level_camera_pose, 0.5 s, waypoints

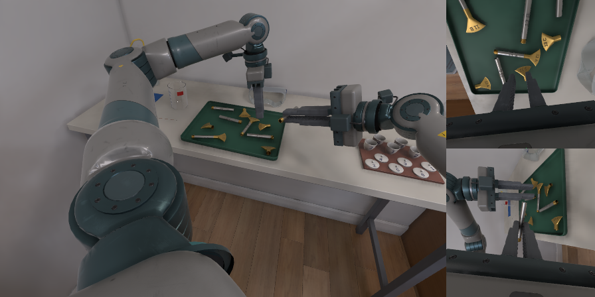R 177 317 502, -69 38 62, 28 93 -26, 10. L 126 397 651, 18 98 -3, 19 0 98, 24. Camera 469, 0 65 76, 100 0 0
R544579376431538562528593474010 L531599413518598497519500598024

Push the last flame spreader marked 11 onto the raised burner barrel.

R544579376431538562528593474000 L542612414517599499505500600024
